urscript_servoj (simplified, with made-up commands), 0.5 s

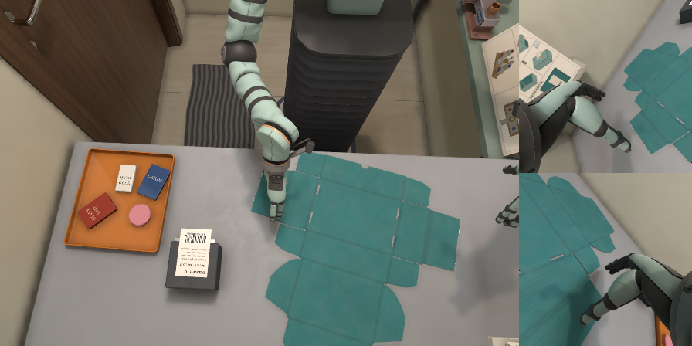R joints 26 16 -17 92 35 -91 53, 529 -183 924, -2 0 -100, 100 -3 -2, 81, tips 13 -10 103, 18 89 104, 3 90 105. L joints 72 64 -58 95 93 -79 57, 565 230 1160, -2 0 -100, -97 23 2, 81, tips 13 10 103, 18 -89 104, 3 -90 105. Torso joints 370. Base. Camera 765 -204 1779, -33 -3 -94, -6 100 -1
right: servoj([0.4504, 0.2792, -0.2888, 1.5978, 0.6098, -1.5942, 0.9298])
right: rq_move(0)
right: set_thumb([0.013, -0.010, 0.103])
right: set_index([0.018, 0.089, 0.104])
right: set_middle([0.003, 0.090, 0.105])
left: servoj([1.2605, 1.1175, -1.0063, 1.6530, 1.6291, -1.3721, 0.9963])
left: rq_move(0)
left: set_thumb([0.013, 0.010, 0.103])
left: set_index([0.018, -0.089, 0.104])
left: set_middle([0.003, -0.090, 0.105])
set_torso([0.370])
set_base([0.000, 0.000, 0.0000])

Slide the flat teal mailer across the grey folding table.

right: servoj([0.4442, 0.2813, -0.3004, 1.5725, 0.5910, -1.5520, 0.9200])
left: servoj([1.1211, 0.8770, -0.9876, 1.2546, 1.5635, -1.1119, 0.4633])
